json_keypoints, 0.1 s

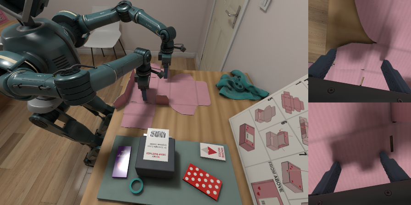R 485 -36 15, 2 0 -100, 0 -100 0, 76. L 579 129 32, -1 -4 -100, 0 -100 4, 88. Base. Camera 589 -575 539, -8 67 -74, 100 10 -2
{"right": {"points": [482.5, -36.5, 134.8, 484.7, 11.9, 15.0, 484.7, -84.3, 14.7]}, "left": {"points": [580.4, 134.3, 151.7, 579.4, 74.9, 34.2, 579.6, 183.3, 29.5]}, "base": [0.0, 0.0, 0.000]}

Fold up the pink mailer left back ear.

{"right": {"points": [480.5, -37.1, 118.8, 481.1, 12.8, -0.5, 480.4, -83.4, -1.9]}, "left": {"points": [580.8, 124.1, 167.6, 580.4, 65.8, 50.5, 580.6, 170.2, 45.2]}}
